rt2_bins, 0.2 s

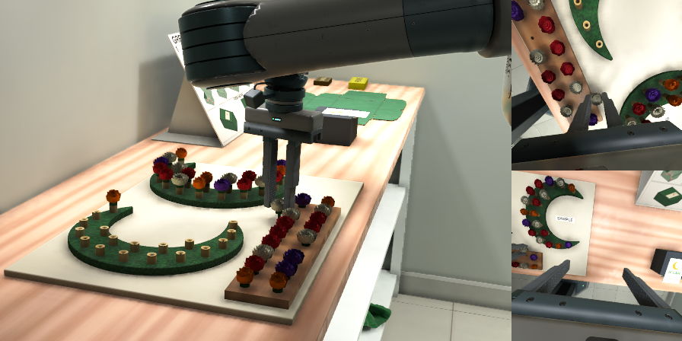R 516 -301 1103, 0 0 -100, 0 -100 0, 128. L 483 32 905, 0 0 -100, 98 -22 0, 27. Base. Camera 178 1230 1317, 27 -92 -28, -96 -29 4

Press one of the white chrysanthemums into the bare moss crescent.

0 128 128 128 128 128 128 0 129 128 143 128 128 128 255 128 128 128
